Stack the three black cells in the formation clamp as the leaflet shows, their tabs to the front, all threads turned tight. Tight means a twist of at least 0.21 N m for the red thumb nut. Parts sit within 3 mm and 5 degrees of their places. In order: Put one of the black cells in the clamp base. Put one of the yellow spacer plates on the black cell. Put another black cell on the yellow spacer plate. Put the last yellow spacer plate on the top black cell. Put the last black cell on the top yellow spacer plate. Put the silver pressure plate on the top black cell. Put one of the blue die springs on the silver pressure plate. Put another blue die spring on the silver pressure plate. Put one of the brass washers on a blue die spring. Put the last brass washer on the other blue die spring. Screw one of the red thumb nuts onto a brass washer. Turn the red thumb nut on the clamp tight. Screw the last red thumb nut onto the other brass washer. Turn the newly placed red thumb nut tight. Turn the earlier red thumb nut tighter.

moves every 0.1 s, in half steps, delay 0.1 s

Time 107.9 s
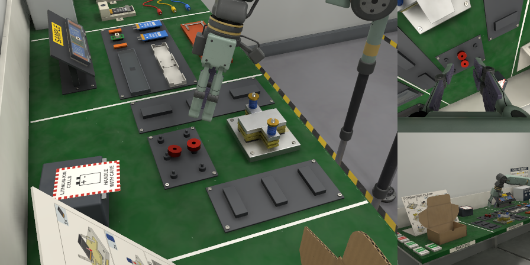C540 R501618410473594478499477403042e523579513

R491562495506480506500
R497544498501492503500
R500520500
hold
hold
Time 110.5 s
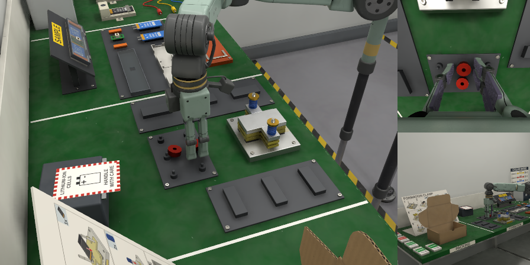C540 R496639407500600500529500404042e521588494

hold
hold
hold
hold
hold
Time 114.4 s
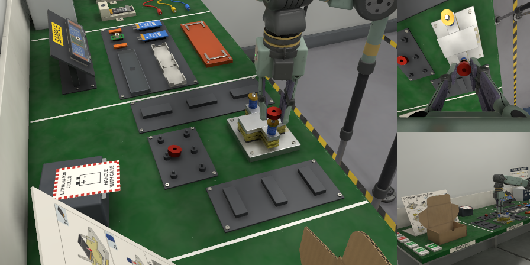C540 R536620407500600500600500499027e522579494

R500508500
R500498500
hold
hold
hold
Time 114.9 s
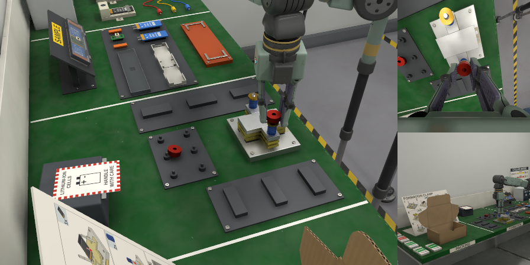C540 R536621407500600500600500499027e522579494

hold
hold
hold
hold
R501500503
R501502503
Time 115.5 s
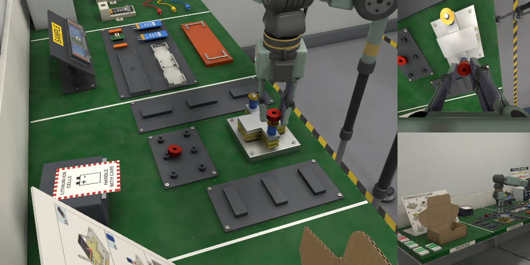C540 R536620407500600500600500499027e522579494

R500506500
hold
R500506500
hold
hold
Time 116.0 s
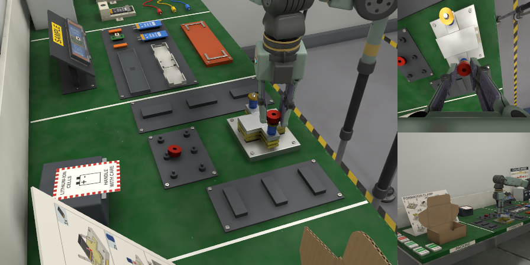C540 R536621407500600500600500499027e522580494

R500502500500516500500
R500502500500536500500
R500502500500568500500
R499502502500594500500
R499502502500608500500
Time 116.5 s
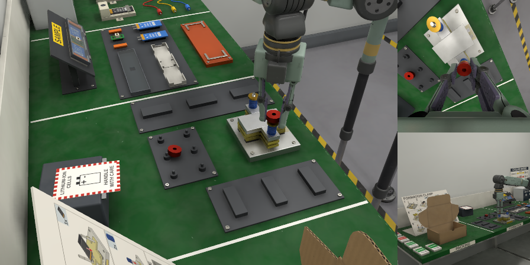C540 R536621407500600500593500463027e522578495

R500502500500612500500
R500502500500612500500
R500502500500616500500
R500502500500618500500
R500502500500618500500
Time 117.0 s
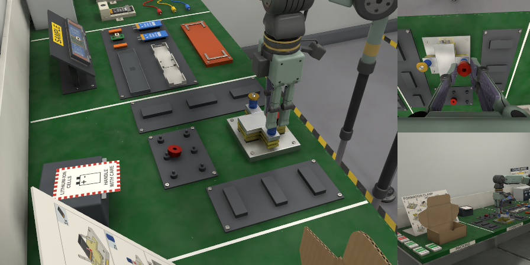C540 R536621407500600500515500401027e524570497

R500502500500614500500e502494501
R500502500500614500500
R500502500500614500500e497508501
R500502500500616500500
R500502500500614500500e497508501
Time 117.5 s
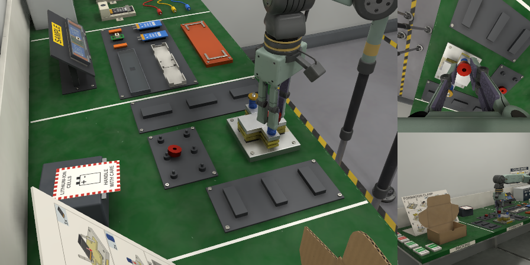C540 R537621408500600500422500438027e526567497

R500502500500616500500e498504499
R500502500500614500500e502494501
R500502500500618500500e500500500
R500502500500614500500
R500502500500616500500e497506501
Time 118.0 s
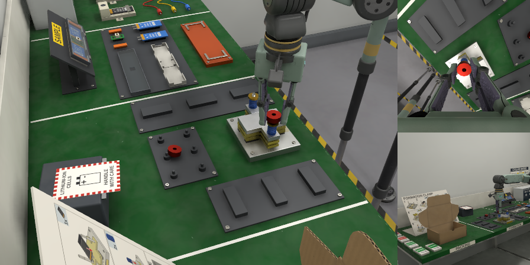C540 R537621407500600500407500538027e526567497

R500502500500616500500e498504499
R500502500500614500500e497506501
R499502502500618500500e499504502
R499502502500614500500e501500503
R499502502500616500500e498506499
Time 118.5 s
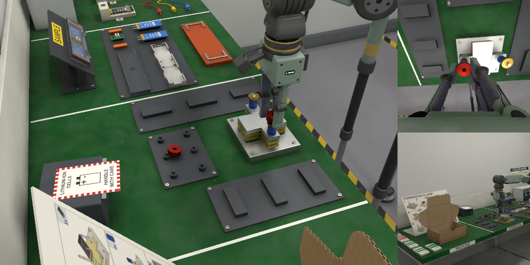C540 R537622407500600500488500599027e525567497

R499502502500614500500
R499502502500612500500e505484503
R499502502500606500500e500500500
R499502502500580500500
R499502502500552500500
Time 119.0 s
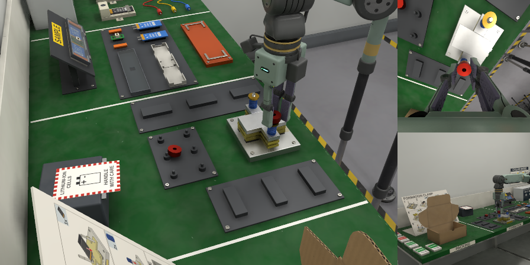C540 R537622407500600500576500564027e526566497

R499502502500528500500
hold
hold
R500500500500500500500
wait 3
R500500500500500500510
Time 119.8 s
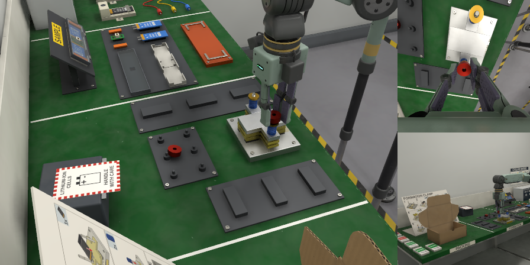C540 R537622407500600500587500549027e527564497

hold
hold
hold
R500500500500498500500
R500500500500484500500
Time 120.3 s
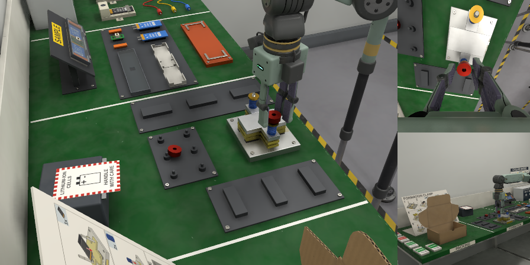C540 R537622407500600500587500549037e527564497

R499502502500468500500
R502502501500438500500
R502502501500412500500
R502500501500394500500
R500500500500388500500
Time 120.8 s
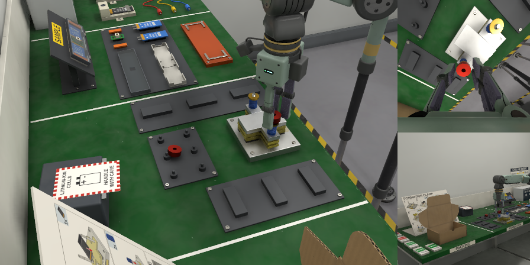C540 R537622407500600500550500586037e525568497

R500500500500384500500e488538493
R500500500500386500500
R500502500500384500500
R500500500499384502500e498508499
R502500501500384500500e502496501
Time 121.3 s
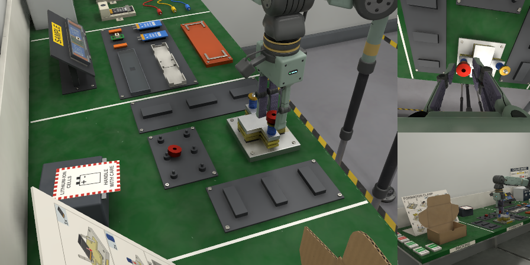C540 R537622407500600500449500586037e523577495

R502500501500384500500
R500500500500384500500e501496503
R499500502500386500500
R499500502500382500500
R500502500500386500500e501498498
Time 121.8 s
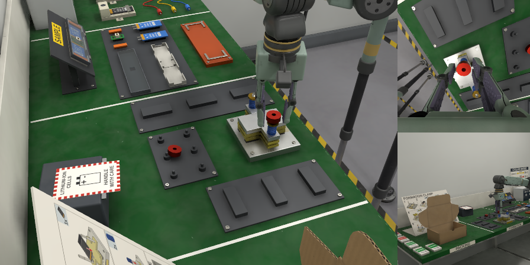C540 R537622408500600500400500498037e523577495

R498500499500386500500e503488502
R500498500500386500500
R500500500500384500500e500498500
R500500500500384500500e501494503
R500498500500386500500
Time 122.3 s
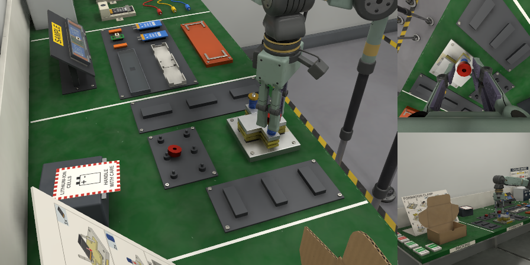C540 R536622408500600500454500411037e523577495

R500500500500386500500e502496501
R498502499500384500500e502494501
R500500500500384500500
R501500498500382500500e500500500
R500500500500384500500e502492501
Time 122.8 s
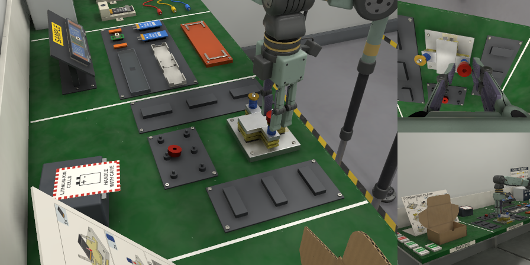C540 R537622408500600500554500416037e522578495

R500498500500386500500
R500500500500394500500
R500502500500414500500
R500500500500440500500
R500500500500468500500
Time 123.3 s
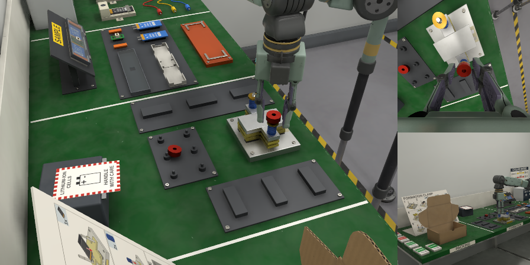C540 R537622408500600500600500491037e522580495

hold
hold
R500500500500500500484
hold
hold
